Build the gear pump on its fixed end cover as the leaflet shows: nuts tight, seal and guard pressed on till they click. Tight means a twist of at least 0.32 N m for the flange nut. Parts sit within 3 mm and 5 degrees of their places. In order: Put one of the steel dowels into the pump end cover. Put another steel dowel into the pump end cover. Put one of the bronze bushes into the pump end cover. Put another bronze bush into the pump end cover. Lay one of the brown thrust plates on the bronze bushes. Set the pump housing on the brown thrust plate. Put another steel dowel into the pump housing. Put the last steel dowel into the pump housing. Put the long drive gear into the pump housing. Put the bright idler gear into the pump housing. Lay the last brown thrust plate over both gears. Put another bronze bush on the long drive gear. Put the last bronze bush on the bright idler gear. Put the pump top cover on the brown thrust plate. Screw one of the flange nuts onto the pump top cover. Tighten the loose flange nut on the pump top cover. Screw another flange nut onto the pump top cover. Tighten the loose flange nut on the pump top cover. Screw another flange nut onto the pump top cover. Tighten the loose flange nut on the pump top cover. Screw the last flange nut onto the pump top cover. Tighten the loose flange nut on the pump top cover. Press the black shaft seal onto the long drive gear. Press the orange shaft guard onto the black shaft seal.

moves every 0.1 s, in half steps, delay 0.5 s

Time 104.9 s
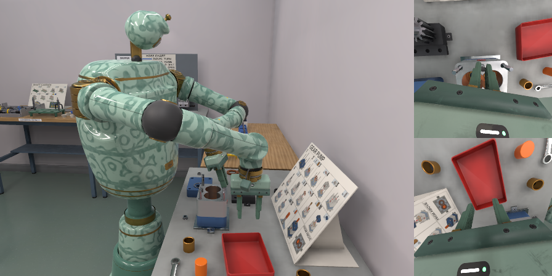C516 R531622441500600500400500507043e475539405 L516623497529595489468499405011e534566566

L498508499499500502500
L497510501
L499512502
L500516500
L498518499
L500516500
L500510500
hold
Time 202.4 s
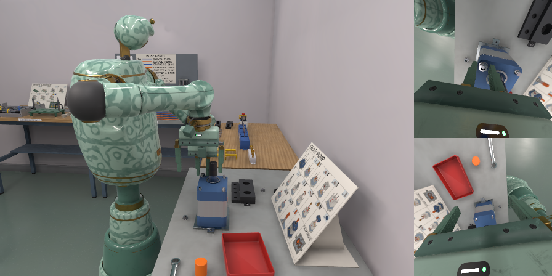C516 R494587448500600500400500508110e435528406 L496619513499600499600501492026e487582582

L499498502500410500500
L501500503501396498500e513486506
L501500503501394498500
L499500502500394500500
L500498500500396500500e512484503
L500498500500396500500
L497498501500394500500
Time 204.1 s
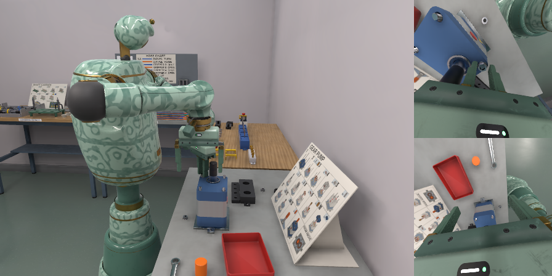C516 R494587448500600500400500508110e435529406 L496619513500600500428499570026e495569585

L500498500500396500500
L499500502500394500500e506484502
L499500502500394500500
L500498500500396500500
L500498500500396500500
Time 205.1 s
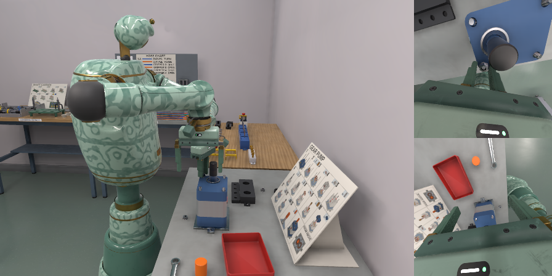C516 R494587448500600500400500508110e435528406 L496619513498600500468499405026e499557585

hold
L497500501500500500474
hold
hold
hold
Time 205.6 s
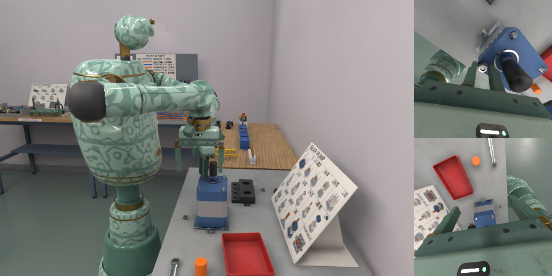C516 R494587448500600500400500508110e435528406 L496619513498600499543500410026e501553585

hold
hold
L500500500500546500500
L499500502500590500500e495524502
L499500502500604500500
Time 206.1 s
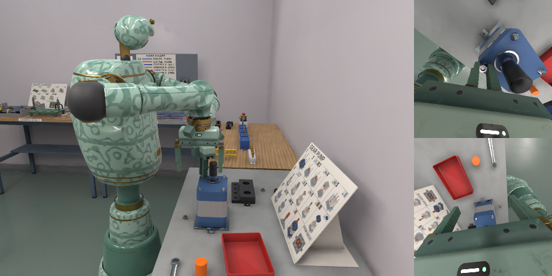C516 R494587448500600500400500508110e435528406 L496619513498600499543500410016e501553585

L499500502500604500500
L499500502500606500500
L498500504500606500500e491526501
L498500504499604502500
L498500504499604502500
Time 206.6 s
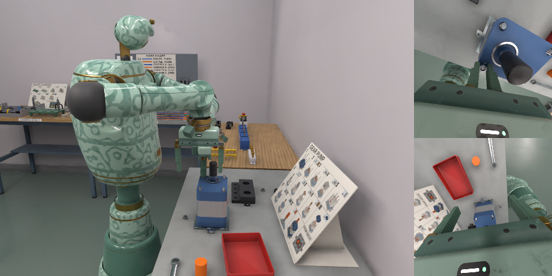C516 R494587447500600500400500508110e435529406 L496619513498600500491499400016e500557585

L498500504500606500500
L498500504502606501500e491522501
L500500504502604501500
L500500504500604500500
L500500504500606500500
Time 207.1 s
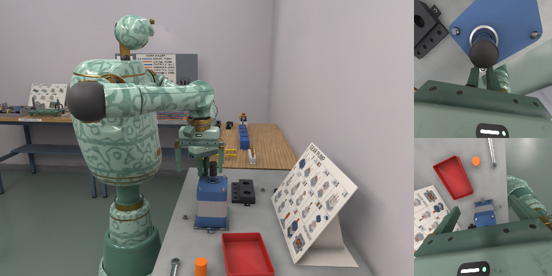C516 R494587447500600500400500508110e435528406 L496619513498600500411498454016e498563585

L500500504500606500500e489522500
L500500504500604500500
L502500505500604500500
L503500503500606500500e489520500
L503500503500606500500
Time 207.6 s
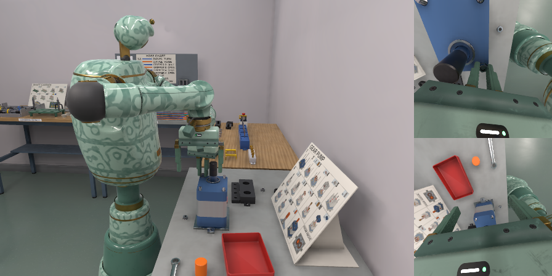C516 R494587447500600500400500508110e435529406 L495619513499600500414499551016e496568584

L501500503500604500500e487520499
L502500501500604500500
L502500501500606500500
L502500501499606502500e486520496
L502500501499604502500
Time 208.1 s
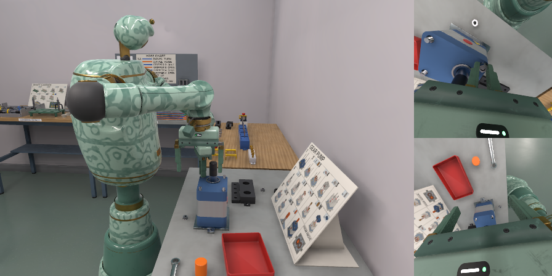C516 R494587448500600500400500508110e435528406 L495619513500600500497500600016e493574584

L501500498500604500500
L501500498498606499500e485520494
L499500497497598501510
L499500497499560502500
L498500499500520500500
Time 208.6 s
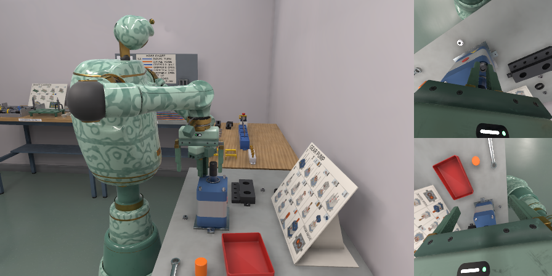C516 R494587448500600500400500508110e435528406 L496619513499600499583501556016e489578584

hold
hold
hold
hold
L500500500500456500500e502498501
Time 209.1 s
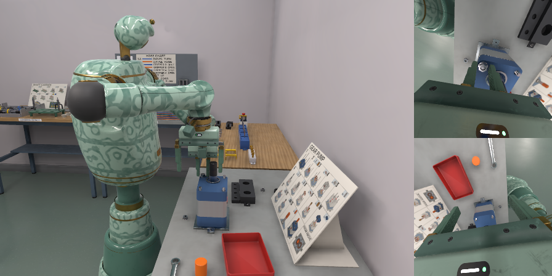C516 R494587447500600500400500508110e435529406 L496619513499600499600501492026e487581583

L499498502500410500500
L501498503500396500500
L502498501500396500500e511484505
L500500500500394500500
L499500502501394498500
L499500502501396498500e513484501
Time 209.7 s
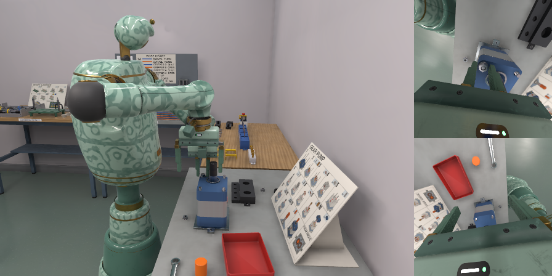C516 R494587448500600500400500508110e435529406 L496619513499600499599501515026e488580583

L500498500500396500500
L499498502500394500500
L499498502500394500500e511482500
L497498501500396500500
L497500501502396501500
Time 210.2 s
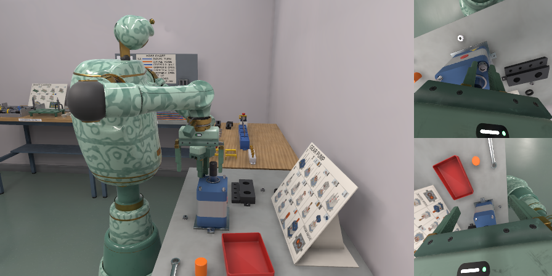C516 R494587448500600500400500508110e435528406 L496619513500600499540501592026e491576584

L500500500500394500500e507482499
L500500500500394500500
L499498502500396500500
L499498502500396500500
L500498500500394500500e507484499
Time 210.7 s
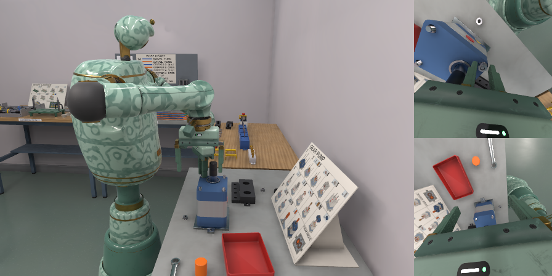C516 R494587448500600500400500508110e435529406 L495619513499600500444500583026e495570585

L498500499500394500500
L498498499500396500500
L500498500500396500500
L500498500500394500500e507484499
L500500500500394500500
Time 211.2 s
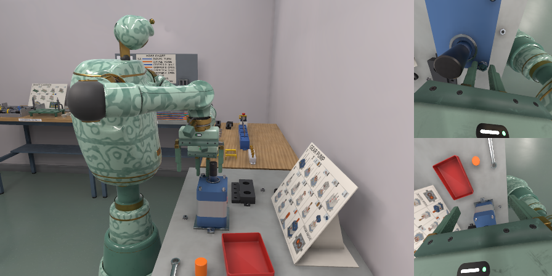C516 R494587448500600500400500508110e435528406 L496619513498600500400499497026e497565585

L500500500500396500500
L500498500500396500500
L500498500500396500500
L500498500500402500500e504484500
L500500500500440500500
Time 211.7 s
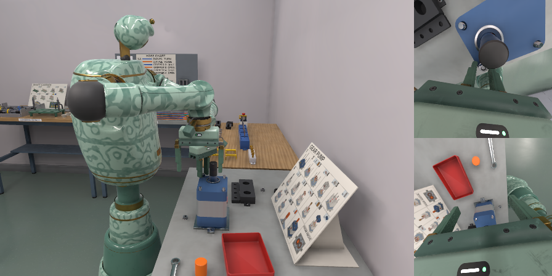C516 R494587448500600500400500508110e435529406 L495619513498600500450499414026e499560585

L500500500500480500500
hold
L499498502500500500474
hold
hold
